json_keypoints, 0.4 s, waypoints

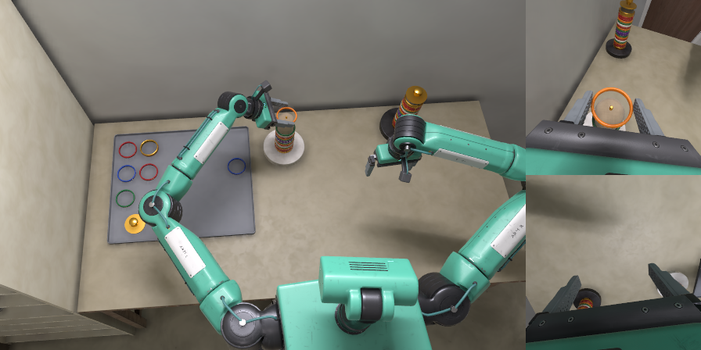R 451 -218 1071, 0 0 -100, 0 100 0, 110. L 717 31 1002, 8 -81 -58, -100 -10 0, 66. Base. Camera -56 220 2281, 41 -6 -91, -15 -99 0
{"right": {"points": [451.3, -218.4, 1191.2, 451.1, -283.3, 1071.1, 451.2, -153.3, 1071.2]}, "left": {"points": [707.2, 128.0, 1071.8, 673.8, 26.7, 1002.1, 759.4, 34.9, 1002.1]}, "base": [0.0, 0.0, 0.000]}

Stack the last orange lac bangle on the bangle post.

{"right": {"points": [451.6, -218.4, 1191.0, 451.4, -283.5, 1071.0, 451.4, -153.5, 1071.0]}, "left": {"points": [707.8, 128.7, 1024.5, 679.4, 27.7, 954.9, 755.1, 35.0, 955.0]}, "base": [-0.1, -0.1, 0.000]}
